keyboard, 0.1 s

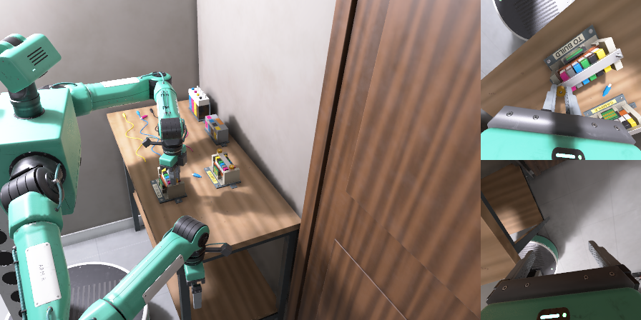R -102 929 715, 0 100 0, 26 0 -97, 110. L -206 875 1132, 0 100 0, 33 0 94, 18. Base. Camera 961, 2 57 82, 100 -3 0

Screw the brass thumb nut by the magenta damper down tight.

L> e9 x18
